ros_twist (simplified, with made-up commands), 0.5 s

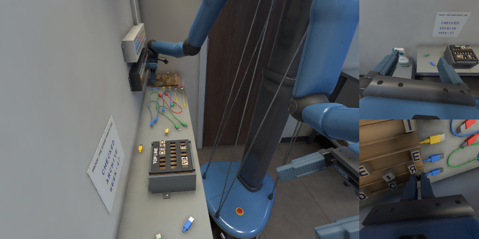R 316 -611 37, 18 22 -96, 34 90 27, 14. L 402 455 292, 84 -33 -42, -43 -89 -16, 94. Base. Camera 620 515 552, -32 -74 -59, -91 42 -3

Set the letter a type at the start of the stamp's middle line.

right_twist: {linear: {x: -0.003, y: -0.008, z: 0.024}, angular: {x: 0.00, y: 0.00, z: 0.00}}
right_gripper: {position: 0.009}
left_twist: {linear: {x: 0.000, y: 0.000, z: 0.000}, angular: {x: 0.00, y: 0.00, z: 0.00}}
left_gripper: {position: 0.094}
cmd_vel: {linear: {x: 0.000, y: 0.000}, angular: {z: 0.000}}
